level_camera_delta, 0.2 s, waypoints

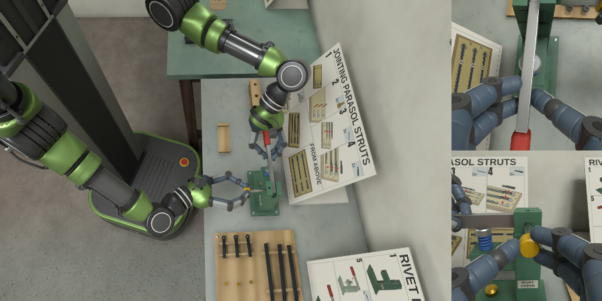R 77 768 242, 100 0 4, 4 -9 -100, 8, tips 0 -13 145, 12 12 146, -12 12 146. L 149 763 346, 16 86 -49, -99 14 -7, 4, tips 0 10 144, 12 -12 146, -12 -11 146. Base. Camera 927, 3 91 42, 100 -4 0

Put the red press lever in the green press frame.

R511499501500500500492t500521490i500483492m500480490 L500500500500500500496t500479489i500518492m500519491 B500500500
